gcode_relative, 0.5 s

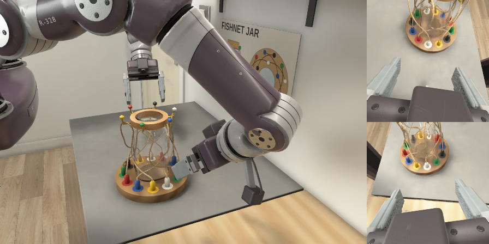R 454 -353 166, -13 72 -68, 97 23 6, 94. L 448 36 168, -12 -67 -74, -98 20 -2, 94. Base. Camera 235 -812 487, 34 84 -42, 93 -37 0

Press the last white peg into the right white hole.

T1 G91 G1 X1.8 Y-8.4 Z9.4
T2 G91 G1 X1.7 Y8.0 Z9.0
